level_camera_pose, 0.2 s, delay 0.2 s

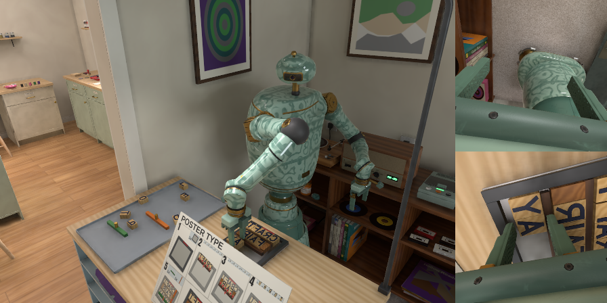R 3 810 953, 0 100 0, 72 0 69, 44. L 621 949 1358, 0 100 0, -76 0 -65, 110. Base. Camera 1711, -2 42 91, 100 4 0
R501702488500600500572500569044 L655737589500600500424500435110 B500500500

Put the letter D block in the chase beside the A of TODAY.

R491696494501600501589499546053
